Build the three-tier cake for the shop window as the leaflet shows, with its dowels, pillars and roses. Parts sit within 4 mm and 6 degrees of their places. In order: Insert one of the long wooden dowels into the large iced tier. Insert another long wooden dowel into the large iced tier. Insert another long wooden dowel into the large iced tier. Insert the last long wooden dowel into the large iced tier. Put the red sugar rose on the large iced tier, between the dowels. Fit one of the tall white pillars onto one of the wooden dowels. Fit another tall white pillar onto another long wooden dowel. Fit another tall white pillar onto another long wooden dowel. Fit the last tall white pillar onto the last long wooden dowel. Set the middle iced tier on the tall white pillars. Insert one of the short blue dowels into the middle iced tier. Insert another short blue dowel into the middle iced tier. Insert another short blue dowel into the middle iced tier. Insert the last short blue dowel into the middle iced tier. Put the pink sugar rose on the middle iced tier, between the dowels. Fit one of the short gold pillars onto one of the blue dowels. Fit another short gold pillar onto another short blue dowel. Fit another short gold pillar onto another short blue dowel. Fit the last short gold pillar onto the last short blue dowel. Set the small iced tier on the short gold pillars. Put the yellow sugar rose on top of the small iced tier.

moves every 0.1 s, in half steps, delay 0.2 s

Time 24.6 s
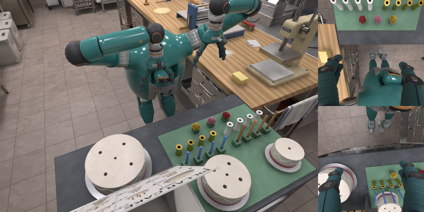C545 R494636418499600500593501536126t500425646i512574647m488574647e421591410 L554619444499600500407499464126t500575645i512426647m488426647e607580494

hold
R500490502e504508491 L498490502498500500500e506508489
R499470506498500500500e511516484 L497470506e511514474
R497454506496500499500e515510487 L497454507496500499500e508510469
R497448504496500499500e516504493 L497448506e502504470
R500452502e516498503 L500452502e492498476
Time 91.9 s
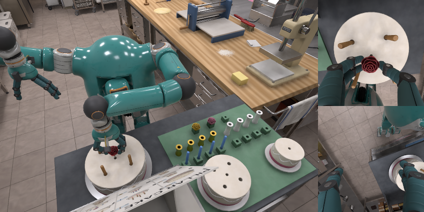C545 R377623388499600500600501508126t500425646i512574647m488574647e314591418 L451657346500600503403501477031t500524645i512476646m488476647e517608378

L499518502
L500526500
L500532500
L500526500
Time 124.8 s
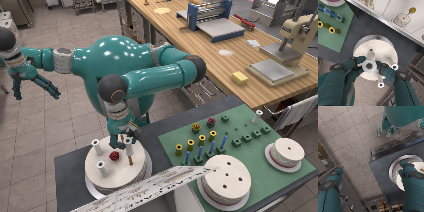C545 R377623387499600500600501508126t500425646i512574647m488574647e314591418 L469634340500600500434500425016t500516646i512480646m488485646e526594384

hold
L498502499
L491508501502500494500
L487516501504500489500
L488520502
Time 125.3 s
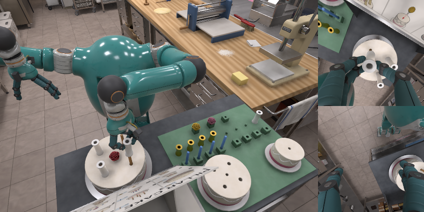C545 R377623388499600500600501508126t500425646i512574647m488574647e314591418 L468635340501600501434501425016t500516646i512480646m488485646e524594384

L496522500
L502522501
L502520501
L500526500
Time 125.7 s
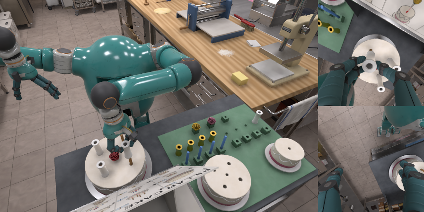C545 R377623387499600500600501508126t500425646i512574647m488574647e314591418 L466639340504600502434504425016t500516646i512480646m488485646e522595383

L500536500
L500540500
L500540500502500501500
L500540500
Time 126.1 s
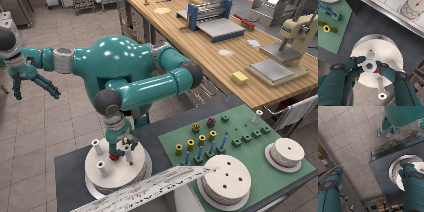C545 R377623388499600500600501508126t500425646i512574647m488574647e314591418 L467647340504600502435504424016t500516646i512480646m488485646e524599382

L500538500
L500528500
L500518500
L500508500
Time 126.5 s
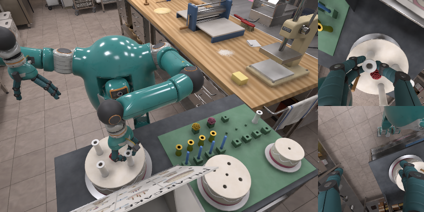C545 R377623387499600500600501508126t500425646i512574647m488574647e314591418 L467654340504600503435505425016t500516646i512480646m488485646e525603381

Li500513495m500505498
hold
L500502500
Lt500492497i500509497m500504499
Lt500497499i500503499m500501500
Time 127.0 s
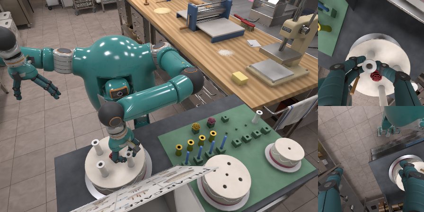C545 R377623388499600500600501508126t500425646i512574647m488574647e314591418 L467655340504600503435505425016t500516646i512481646m488485646e525604381

L500498500t500501500i500499500m500499500
L500490500t500502500i500498500m500498500
L500480500t500503500i500497500m500497500
L502464501t500504500i500496500m500496500
L507454503t500512500i500489500m500488500
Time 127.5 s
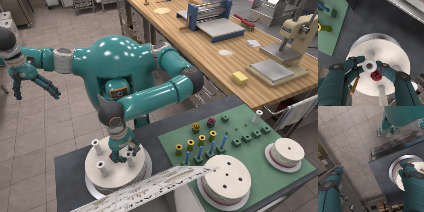C545 R377623387499600500600501508126t500425646i512574647m488574647e314591418 L467654340504600503435505425020t500518646i512478646m488483646e525603381

L524456510i500493500
L542466519i500497500
L568480529
L586494538e584492544
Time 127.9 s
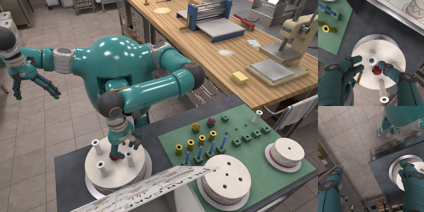C545 R377623388499600500600501508126t500425646i512574647m488574647e314591418 L470645341504600503435505425040t500529646i512470646m488473646e529598384

L594502544500500500500
L596506545
L597508543
L595510542
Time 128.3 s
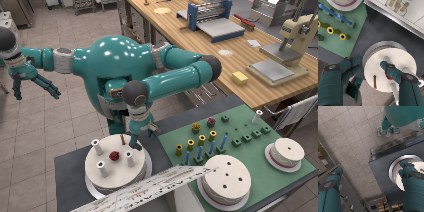C545 R377623388499600500600500508126t500425646i512574647m488574647e314591418 L489644350504600502434504425042t500530646i512471646m488471646e548598395

L595510542501500503500
L595512542
L594512544
L594512544
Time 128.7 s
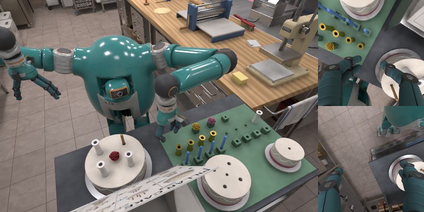C545 R377623387500600500600500508126t500425646i512574647m488574647e314591418 L510646359503600502434503425042t500530646i512471646m488471646e564600411

L595512542
L595512542500500500500
L595512542
L597514543
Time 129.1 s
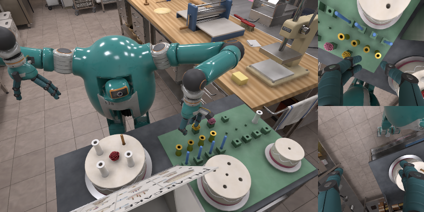C545 R377623388500600500600500508126t500425646i512574647m488574647e314591418 L531649369502600501434503425042t500530646i512471646m488471646e574600431

L594514544
L594514544500500500500
L595516542
L595516542
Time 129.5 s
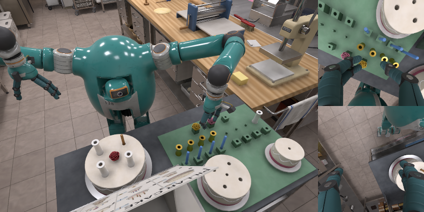C545 R377623388499600500600500508126t500425646i512574647m488574647e314591418 L552652378502600501434502425042t500530646i512471646m488471646e578599450

L595516542500500500500
L595516542
L593518543
L594518544500500500500e496498537
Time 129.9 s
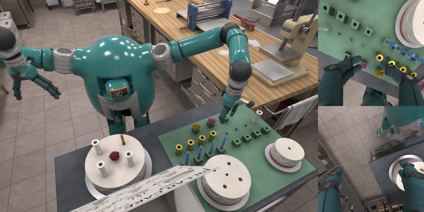C545 R377623388499600500600500508126t500425646i512574647m488574647e314591418 L574655388501600500434501425042t500530646i512471646m488471646e577596463

L596518545
L593518541
L593522543500500500500
L593522541
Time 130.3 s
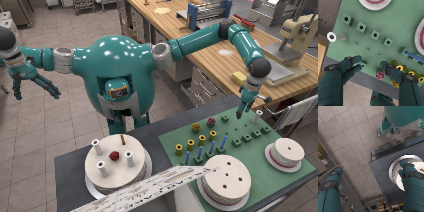C545 R377623388499600500600501508126t500425646i512574647m488574647e314590418 L592659396500600500434500425042t500530646i512471646m488471646e576596469

L590524540
L577528535
L553530523
L529528514
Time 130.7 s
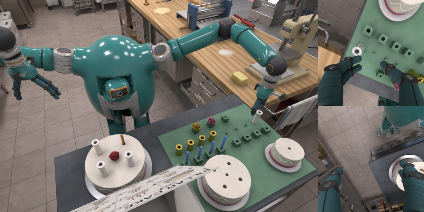C545 R377623388499600500600501508126t500425646i512574647m488574647e314590418 L612664405500600500434500425042t500530646i512471646m488471646e576596470

L510518506
hold
hold
hold
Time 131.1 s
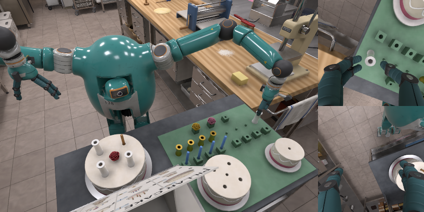C545 R377623387499600500600501508126t500425646i512574647m488574647e314590418 L620670409500600499434500425042t500530646i512471646m488471646e577597468

hold
hold
hold
L499500497
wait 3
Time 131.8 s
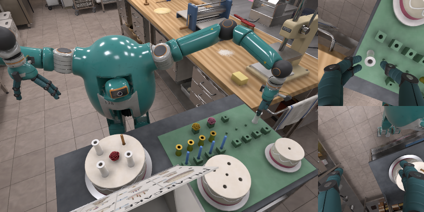C545 R377623388499600500600501508126t500425646i512574647m488574647e314590418 L620669408500600499434500425042t500530646i512471646m488471646e577597468

L500516504502500501500t500494499i500505500m500505500
L500534506
L499540504501500503500t500494500i500505500m500505500
L499534502t500495500i500505500m500505500
L500520500t500495500i500505500m500505500
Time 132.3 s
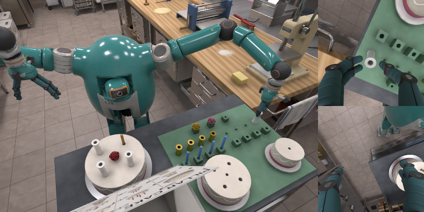C545 R377623388499600500600501508126t500425646i512574647m488574647e314590418 L620673409500600500434500425035t500526645i512474646m488474646e577597467

Lt500495500i500505500m500505500
Lt500495500i500505500m500505500
L499500502t500495500i500505500m500505500
Lt500501500i500502500m500501500
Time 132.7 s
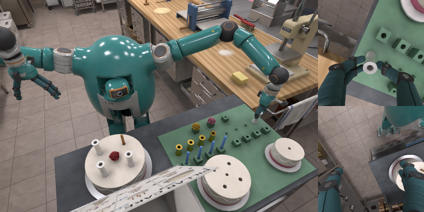C545 R377623388499600500600501508126t500425646i512574647m488574647e314590418 L620678409499600500434500425023t500520645i512480646m488480646e577598466

Lt500496498i500502499m500503499
Lt500491497i500505498m500505498
Lt500488495i500507497m500507497
Lt500489496m500507497
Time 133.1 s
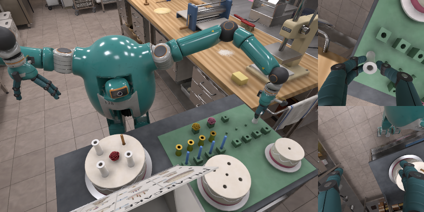C545 R377623388499600500600501508126t500425646i512574647m488574647e314590418 L620678409499600500434500425020t500519645i512482647m488482647e577598466

Li500508497m500508497
L501498498
L499482497
L494464498
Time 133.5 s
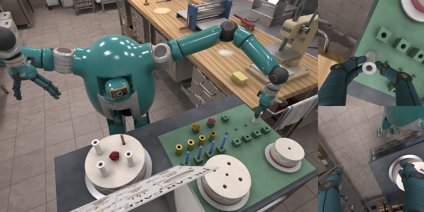C545 R377623388499600500600501508126t500425646i512574647m488574647e314590418 L620678409499600500434500424018t500517645i512482646m488482646e577598466

L478456491
L458456481500502500500
L433460473e494496519
L415464466500502500500
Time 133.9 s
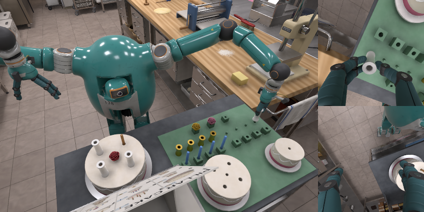C545 R377623388499600500600501508126t500425646i512574647m488574647e314590418 L616670408499600500434500425018t500517645i512482646m488482646e576596469

L405466462
L405470462500502500500
L403472462499504502500
L403472462499504502500
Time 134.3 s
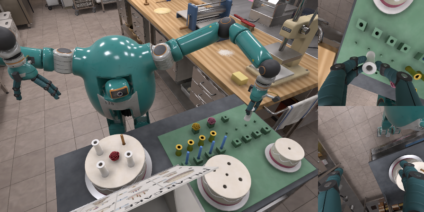C545 R377623388499600500600501508126t500425646i512574647m488574647e314591418 L598662401500600500433500426018t500517645i512482646m488482646e575595471

L403472463
L400474465500504500500
L402474465
L402474465499504502500
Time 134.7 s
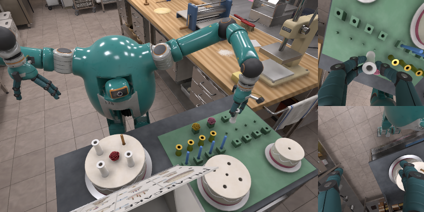C545 R377623388499600500600501508126t500425646i512574647m488574647e314591418 L576656393500600500431500427018t500517645i512482646m488482646e576596466

L401474467
L400476469499504502500
L400476471
L400476471500504500500e494502424
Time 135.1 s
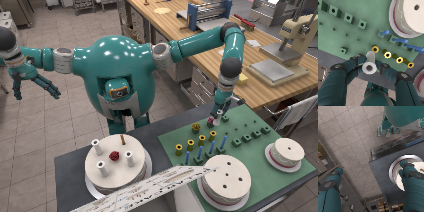C545 R377623388499600500600501508126t500425646i512574647m488574647e314591418 L554650385500600500429500429018t500517645i512482646m488482646e578597454

L400476471500504500500e488496418
L400476471499504502500
L399482473
L400472475499504502500
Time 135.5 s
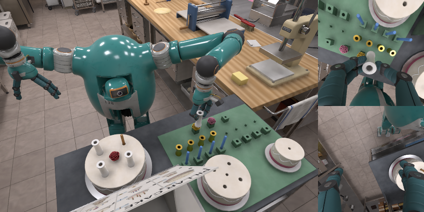C545 R377623388499600501600501508126t500425646i512574647m488574647e314591417 L532645379501600500427501432018t500517645i512482646m488482646e575598435

L399478477
L397480476500504500500
L397480476e440482418
L395478478499502502500
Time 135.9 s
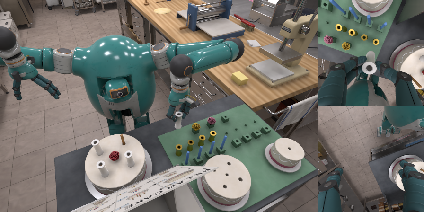C545 R377623388499600500600501508126t500425646i512574647m488574647e314591418 L512641374500600500425500433018t500517645i512482646m488482646e569597421

L396480480499504502500
L398484481
L399482479
L398484481499502502500
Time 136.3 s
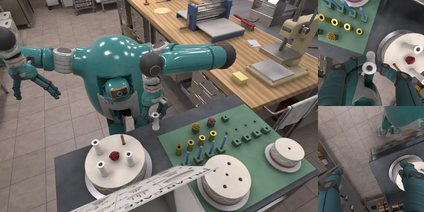C545 R377623388499600500600501508126t500425646i512574647m488574647e314590418 L489636369501600500424501435018t500517645i512482646m488482646e554593403

L402488482499504502500
L413494485e423484465
L437506490
L462516493
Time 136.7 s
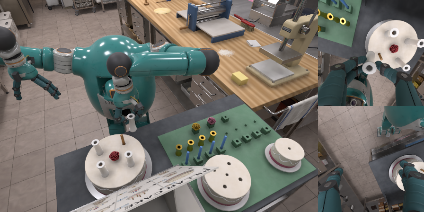C545 R377623387499600500600501508126t500425646i512574647m488574647e314590418 L467633365500600501423501437018t500517645i512482646m488482646e535591390

L484512496
hold
hold
hold
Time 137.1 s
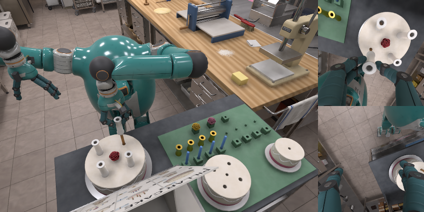C545 R377623387499600500600501508126t500425646i512574647m488574647e314591418 L457635363500600501422500437018t500517645i512482646m488482646e527590387

L500504496505500498500
L499510491510500497500
L498518493509500499500
L501520498
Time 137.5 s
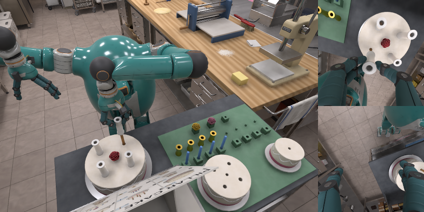C545 R377623388499600500600501508126t500425646i512574647m488574647e314591418 L457635363501600503422502437018t500517645i512482646m488482646e526591386

L502520501
L501520503
L500528500
L500536500
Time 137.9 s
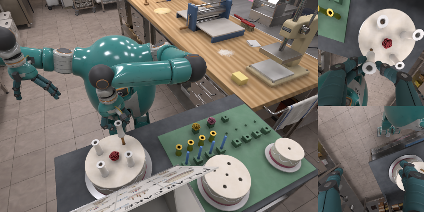C545 R377623387499600500600501508126t500425646i512574647m488574647e314591418 L457639362501600506422504437018t500517645i512482646m488482646e526593385

L500540500
L500540500
L500540500
L499538502500502500500
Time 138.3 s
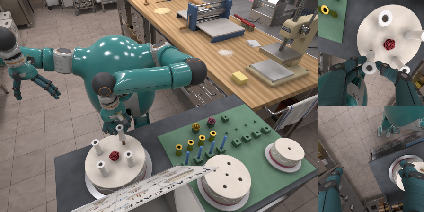C545 R377623387499600500600501508126t500425646i512574647m488574647e314591418 L457647362501600506422504437018t500517645i512482646m488482646e527598384

L500530500
L500518500
hold
L500502500
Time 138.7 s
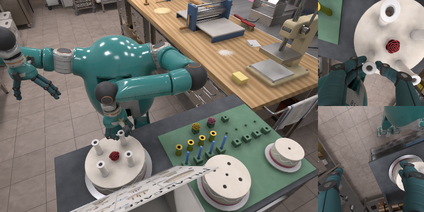C545 R377623387499600500600501508126t500425646i512574647m488574647e314591418 L457655362501600506422505438018t500517645i512482646m488482646e528601383

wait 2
L500500500t500493497i500506498m500506498
L500498500t500497499i500502499m500502499
L500490500t500501500i500499500m500499500
L500478500t500502500i500498500m500498500
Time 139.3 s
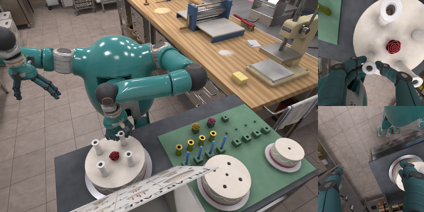C545 R377623388499600500600501508126t500425646i512574647m488574647e314591418 L457655362501600506422504438018t500518645i512482646m488482646e528601383

L502462501t500503500i500497500m500497500
L507450503t500504500i500496500m500496500
L527454508t500512500i500488500m500488500
L549464517500502500500t500520500i500481500m500481500
